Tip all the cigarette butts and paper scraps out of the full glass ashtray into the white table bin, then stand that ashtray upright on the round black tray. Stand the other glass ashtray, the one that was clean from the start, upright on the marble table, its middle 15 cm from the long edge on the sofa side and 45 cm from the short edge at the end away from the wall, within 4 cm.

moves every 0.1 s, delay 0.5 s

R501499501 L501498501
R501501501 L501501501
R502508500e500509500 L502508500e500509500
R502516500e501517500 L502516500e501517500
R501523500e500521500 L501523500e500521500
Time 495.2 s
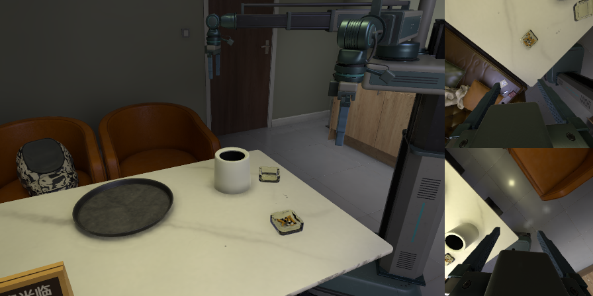C525 R489577626500600500533500594080e514514625 L573577433500600500534500594080e589514453

R501526501e500522500 L501526501e500522500
R501526501e500522500 L501526501e500522501
R501525501e500522500 L501525501e500522500
R501521501e500521500 L501521501e500521500
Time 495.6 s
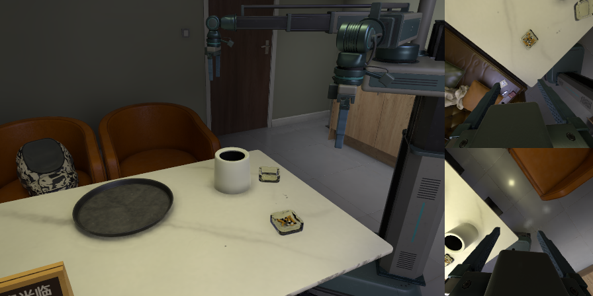C525 R490579626501600500533500594080e514515625 L573579433500600500534500594080e589515453

R501512501e500514500 L502512501e501514500
hold
R502497500
L501498500
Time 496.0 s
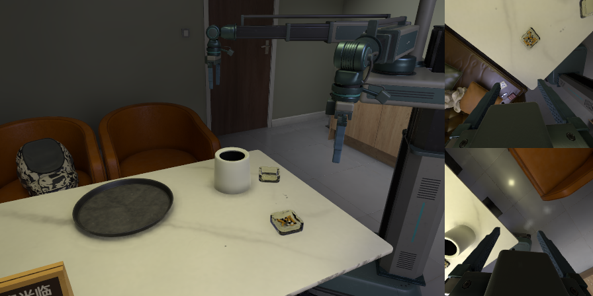C525 R489589626501600500533500594080e514525625 L573589433500600500534500594080e589525453

hold
L501499501500500500460
R499499503500499502500 L498499503500498501460
R496498506501498505500 L493498507501496502460
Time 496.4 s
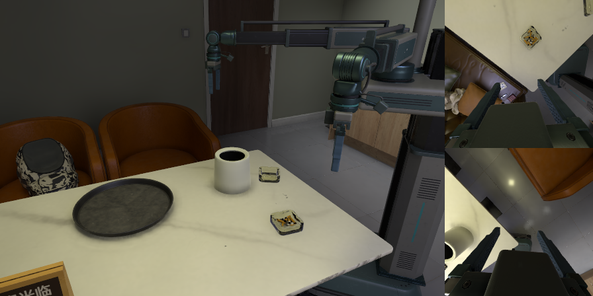C525 R489594627501600500533499594080e514531625 L573594434500600500534500594080e589531453

R494497509502496509500 L484498512501492504500
R492496512503493512500 L476498517501488507500
R491495514504491514500 L472498519502485508460
R490492513504491515500 L470497518502484508466
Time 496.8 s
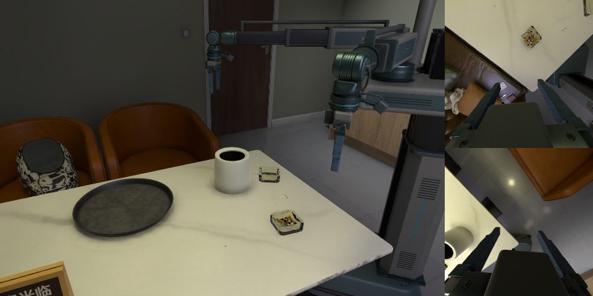C525 R489594626500600500533500594080e514531625 L573594434500600500534500594080e589531453

R490490510504491515500 L469496517501484508500
R490488507503491516500 L470495515500483509500
R491486504502491516500 L471495513500483509500
R492484502501491516500 L472494511499484509500
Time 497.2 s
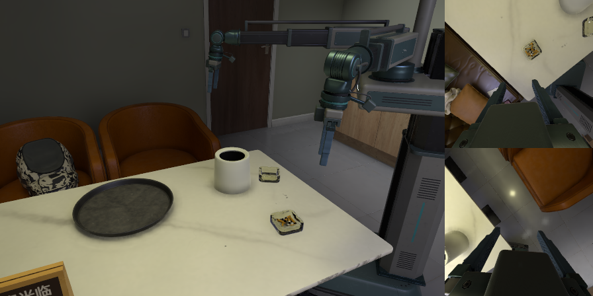C525 R486593631486599503525501597080e519531627 L564594439492600501520501598049e587531457

R492482499501491516500 L473494509498484509500
R493481497500491516500 L476493507498484508500
R496479495500491516500 L478493505498483508500
R497477493500491516500 L479492504498483508500
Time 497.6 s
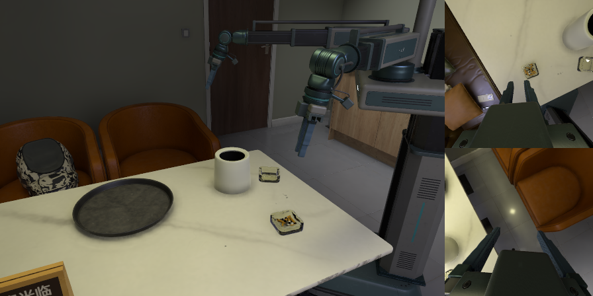C525 R481590634463593504511500599080e528531629 L550593446480598499494500600022e582531463

R499476490499491516500 L481491503497484508500
R501474489498491516500 L484491501496484508500
R503473487497491516500 L487490500496484507500
R505472486497491515500 L489490500495483507500
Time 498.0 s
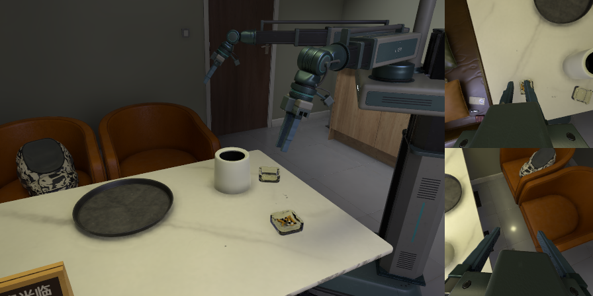C525 R477582633442581498497500600080e537531632 L538591450470595490470500595022e578531471

R508470485497491516500 L492490499495483507500
R510469484496491516500 L495489498494484507500
R513469484495491515500 L498489498494484506500
R514469484495491514500 L500489498494483506500
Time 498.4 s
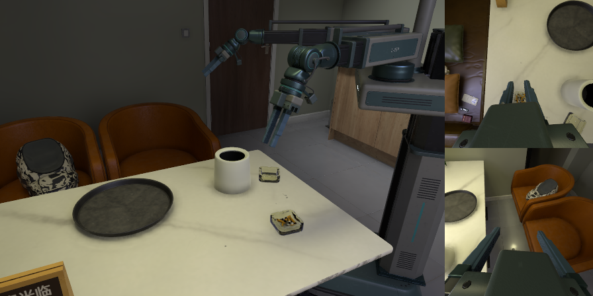C525 R476572629425565487483500599080e547531633 L530588450463590477447500585022e575531478

R512474487496493512500 L503488498493483505500
R509482491497495508500 L506487498493484505500
R506489495498497504500 L509487499493484505500
L512487500493483504500
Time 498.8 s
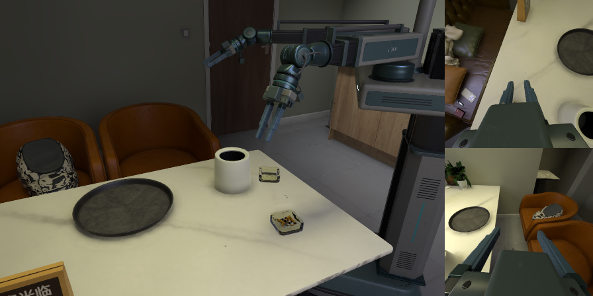C525 R480560622415546473470500595080e556531634 L526584450462584460427500569022e572531486

L515486501492483503500
L518486502492483503500
L520486503492483502500
L522485505492483502500
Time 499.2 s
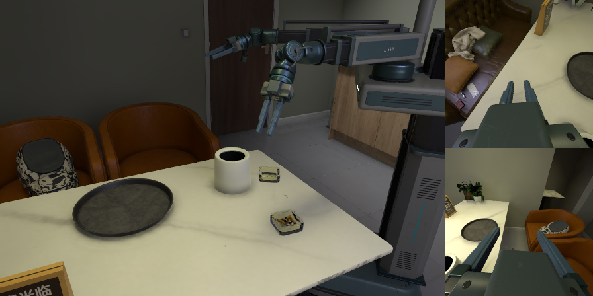C525 R484551617413532463461500592080e563531635 L527579449468576444413500549022e571531493

L525485507492483501500
L527485509492484501500
L529484511492484500500
L531484513492483499500
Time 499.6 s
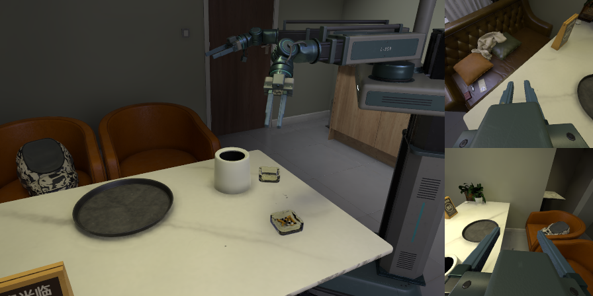C525 R484551616413531462461500592080e564531635 L534574450482568429403500525022e570531501

L531484515492483499500
L530484516492485499500
L525487514494488499500
L518491510496491499500
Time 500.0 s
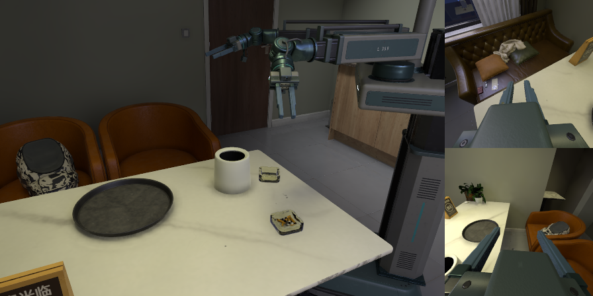C525 R484551616413531462461500592080e564531635 L544568453500558419400500500022e569531509

L510494506498495499500
hold
L502499500
hold
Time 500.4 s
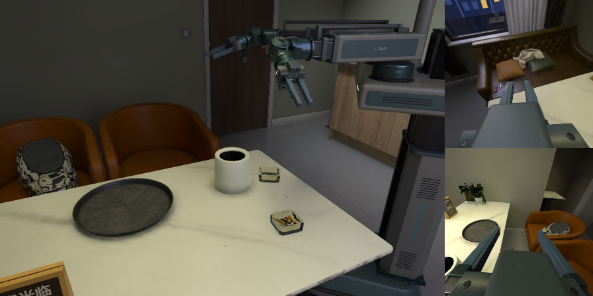C525 R484551616413531462461500592080e564531635 L557562459520548415403499477022e570531516

hold
hold
hold
R503498500 L502498500
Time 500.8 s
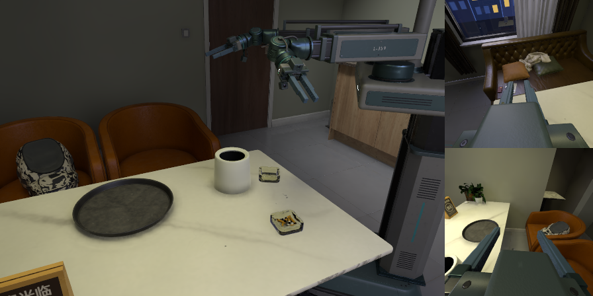C525 R484551616413531462461500592080e564531635 L560560462526545415404500471022e570531518

hold
L502499500
L502499500500500500500
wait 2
R501500500 L501501500
R501504500e500506500 L501505500e499506500
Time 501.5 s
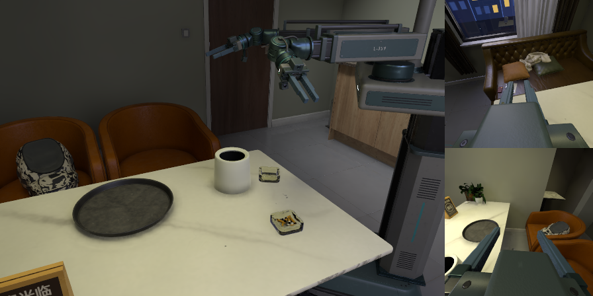C525 R485551616413531462461500592080e564531635 L561560462526545415404500471022e570531518

R501508500e500510500 L501508500e500510500
R501511500e500513500 L501512500e500513500
R501514500e500517500 L501515501e500517500
R502518500e500519500 L501518500e500519500
R502521500e500521500 L501521500e500521499
R501523500e499522500 L502524500e500522499
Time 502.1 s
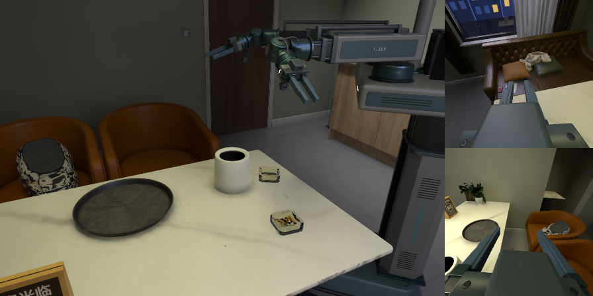C525 R484552616413531462461500592080e564532635 L561561461526546415404500471022e570532518

R501526500500500501500e499522499 L502527500e501522499
R501525500e499522500 L501525500e500522499
R501523500e500521500 L501524500e499521500
R501523501e500521500 L501524501e500521500
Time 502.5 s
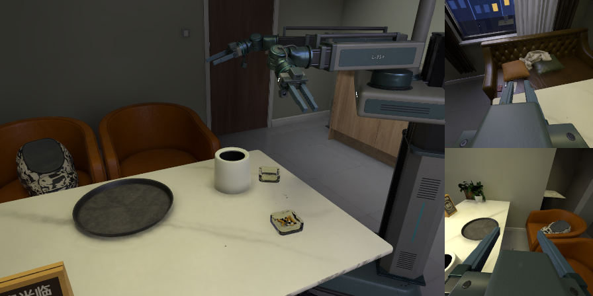C525 R484559616413531462461500592080e564539635 L561568462526546415404500471022e570539518

R502523501e500521500 L501523500e500521500
R502522500e500521500 L501522500e500521500
R501522500e500522500 L501522500e500522500
R501524500e499522500 L501524500e500522500
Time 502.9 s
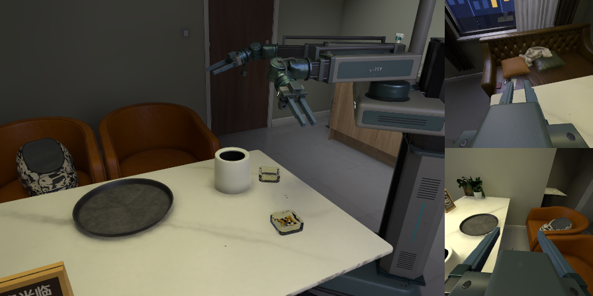C525 R484570616413532463461500592080e564549635 L561579461526547416404500471022e570549518

R501523500e500522500 L501523500e500522500
R501522500e500522500 L501522500e500522500
R501522500e500522500 L501523501e500522500
R501523500e500522500 L501524500e500522500
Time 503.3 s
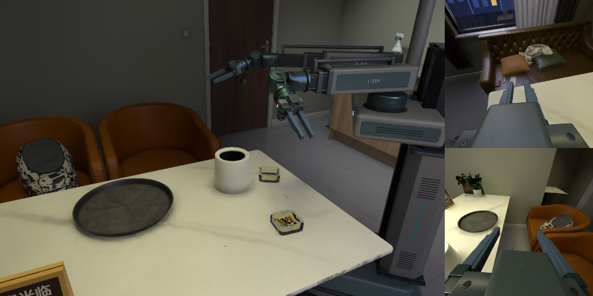C525 R485579616413532463461500592080e564559635 L561589461526547416404500471022e570559518

R501524500e500522500 L502524500e500522499
R501524500e500522500 L502524500e500522500
R502523500e500522500 L501524500e500522500
R502522500e501522500 L501522500e499522500
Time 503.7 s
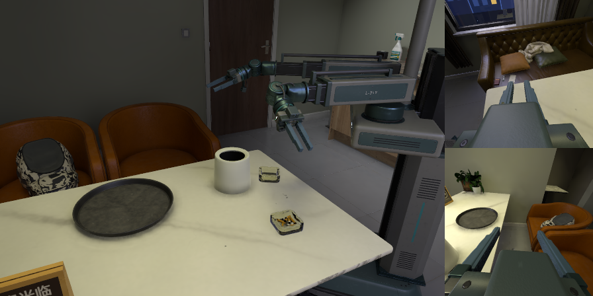C525 R484589616413532463461500592080e564569635 L561599461526547416404500471022e570569518

R501522500e500522500 L501522500e499522500
R501522501e499522500 L501522500e500522500
R501524501e499522500 L501524500e500522500
R501524500e499522500 L501524501e500522500
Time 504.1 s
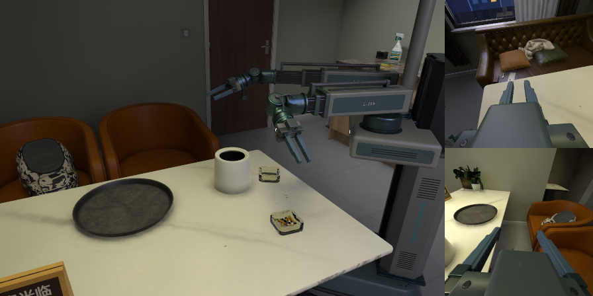C525 R484600616413532463461500592080e564579635 L561609462526547416404500471022e570579518

R501522500e500522500 L501523500e500522500
R501522500e500522500 L501523500e500522500
R501523500e500522500 L501523500e500522500
R501523500e500522500 L501523500e500522500
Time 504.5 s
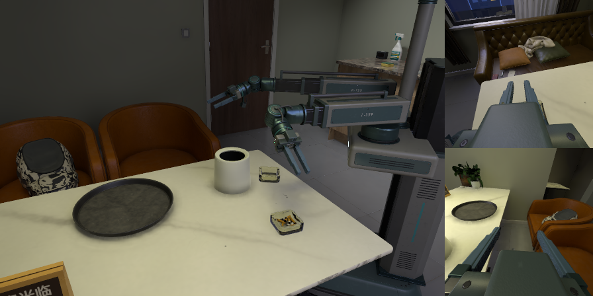C525 R484609616413532463461500592080e564589635 L561619461526547415404500471022e570589518

R501523500e500522500 L501523500e500522500
R501523500e500522500 L501523500e500522500
R501523500e500522500 L501523500e500522500
R501522500e500522500 L501523500e500522500
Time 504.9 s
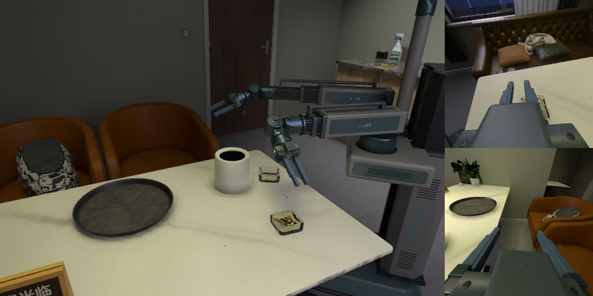C525 R484619616413532463461500592080e564599635 L561629461526547416404500471022e570599518

R501521500e500522500 L501521500e499522500
R501519500e501522500 L501519500e499522501
R501515500e501520500 L501516501e499520501
R501511501e501514500 L501512501e499514501
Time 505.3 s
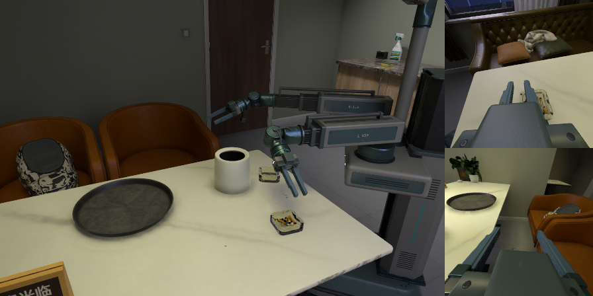C525 R484629616413532463461500592080e564609635 L561639461526547416404500471022e570609518

R501507501e500509500 L501507500e499509500
R501503500e500504500 L501503500e499504500
hold
hold
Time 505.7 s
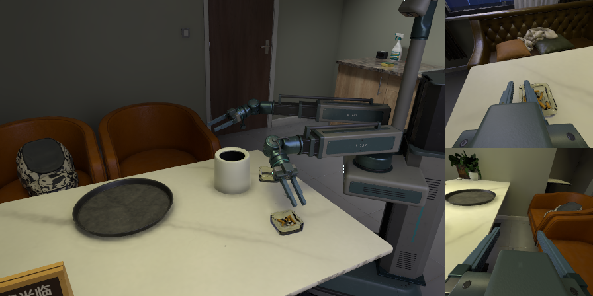C525 R484639616413531463461500592080e564619635 L561648461526546415404500471022e570619518

hold
R501499500 L501501500501500500500
L500504501502500501500
L500505501503500501500
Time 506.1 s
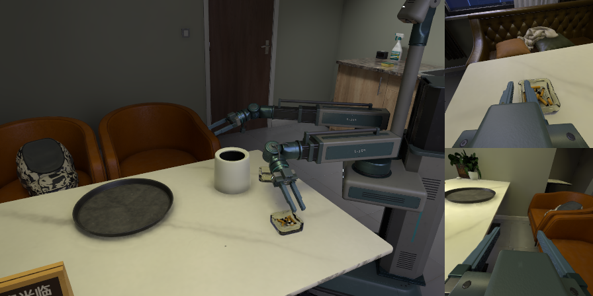C525 R484643616412530463461500592080e564624635 L561652462526545415404500471022e570624518

L501505500503500501500
L501506500503500501500
L500506501503500501500
L500505501503500501500
L501505500503500501500
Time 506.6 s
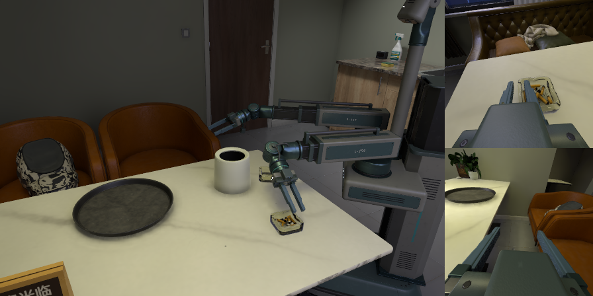C525 R485643616412531462461500592080e564624635 L561654462526548416404500471022e570624518

L501506500503500501500
L501506500504500501500
L501505500504500501500
L501503500
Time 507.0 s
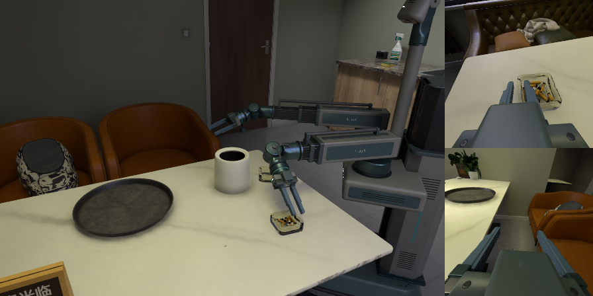C525 R485643616412531462461500592080e564624635 L561656462525552418404500470022e570624517

L501501500
L501499500501500501500
hold
L501499500500500501478
